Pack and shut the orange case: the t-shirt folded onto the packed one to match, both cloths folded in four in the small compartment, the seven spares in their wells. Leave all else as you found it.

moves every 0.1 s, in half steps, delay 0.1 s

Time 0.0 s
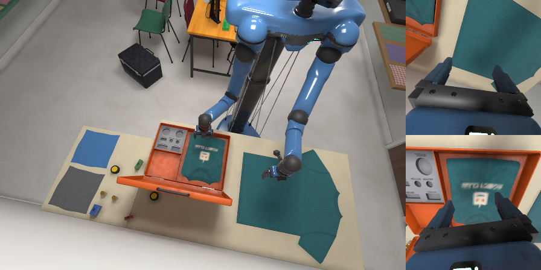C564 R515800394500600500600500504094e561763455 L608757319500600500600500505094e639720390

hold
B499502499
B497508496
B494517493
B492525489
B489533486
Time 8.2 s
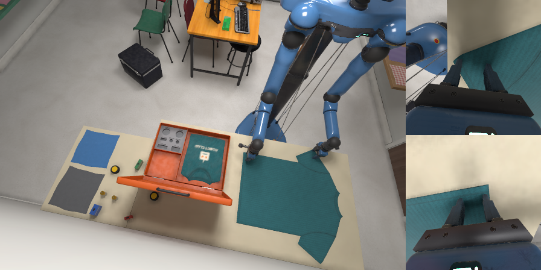C564 R601839375500600500517500599043e619754449 L728840385500600500484500401051e734763463

R501502502 L500502500
R500506500 L500504500
R500506500 L500504500
R500504500 L500504500
R501504502 L500506500
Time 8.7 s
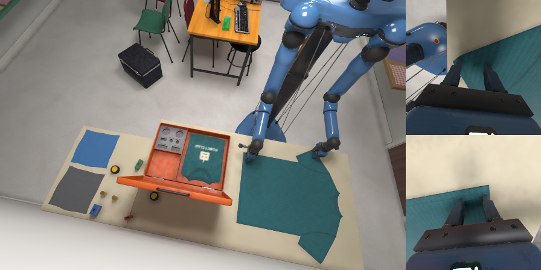C564 R601841376500600500517500599043e619754448 L728841385500600500484500401051e734763462

R500504500 L500506500
L500504500
R500502500500500500497
R500502500500500500496
R500504500500500500504 L500506500500500500495
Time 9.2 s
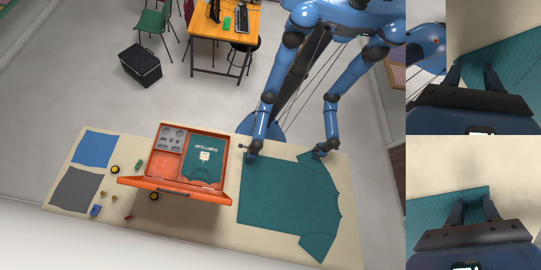C564 R601841376500600500517500599043e619754448 L728841385500600500484500401051e734763462

hold
R500504500 L500504500500500500495
hold
hold
R500506500
R500506500500500500495 L501504502500500500494
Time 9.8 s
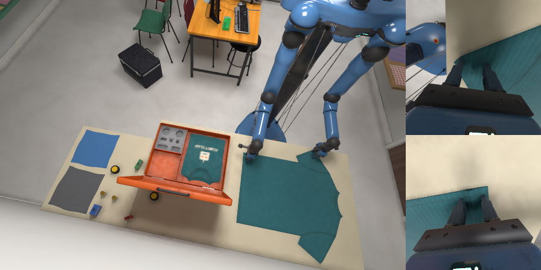C564 R601841376500600499517501599037e619754448 L728841385499600500484500401046e734763462

hold
R501506502502500499496 L498506501500500500495
hold
R500506503501500502495 L501504502502500499494
hold
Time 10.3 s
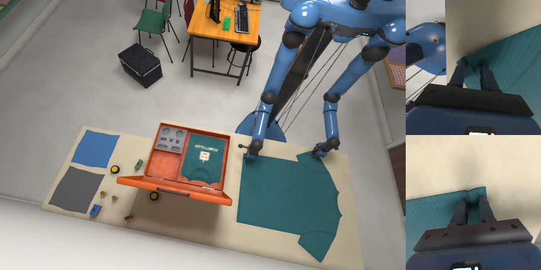C564 R601841375500600499517501599029e619754448 L728841385499600500484499401036e734763462

R501506502502500499496 L500506500500500500495
hold
R500506503502500499495 L500504503500500500494
hold
R501506502501500502496 L501506502500500500495
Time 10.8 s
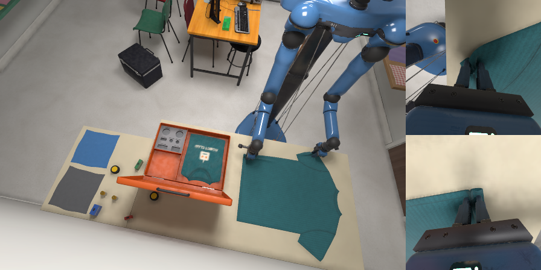C564 R601841375500600499517501599016e619754448 L728841385499600500484500401019e734763462

hold
R500506503502500499496 L500506503502500499495
R501508502
R501508502500500500497 L500506500500500500497
hold
